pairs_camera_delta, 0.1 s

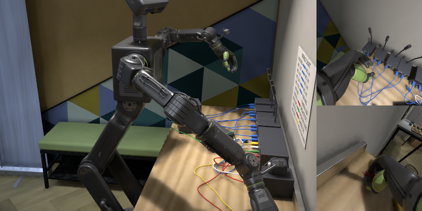R 387 401 1211, 32 89 33, 7 32 -94, 4, tips 18 31 106, 19 55 108, 6 44 74, -10 40 66, -21 39 59. L 393 -194 1964, 18 96 -20, -75 1 -66, 21, tips 15 -29 125, 24 -65 125, 6 -65 125, -10 -40 66, -21 -39 60. Base. Camera 794, 0 -94 -35

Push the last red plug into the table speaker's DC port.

R: position x=-1 y=+1 z=+1 rotation rx=+0.0 ry=-0.1 rz=+0.1 grip=-4 thumb thumb_x=+1 thumb_y=+13 thumb_z=-5 index index_x=+1 index_y=-9 index_z=-7 middle middle_x=+0 middle_y=+0 middle_z=-3 ring ring_x=+0 ring_y=+0 ring_z=-3 little little_x=+0 little_y=+0 little_z=-2 | L: position x=+0 y=+0 z=+0 grip=-1 thumb thumb_x=+0 thumb_y=+0 thumb_z=+0 index index_x=+1 index_y=+0 index_z=+0 middle middle_x=+0 middle_y=+0 middle_z=+0 little little_x=+0 little_y=+0 little_z=+0 | base forward=+0 left=+0 turn_left=+0.0
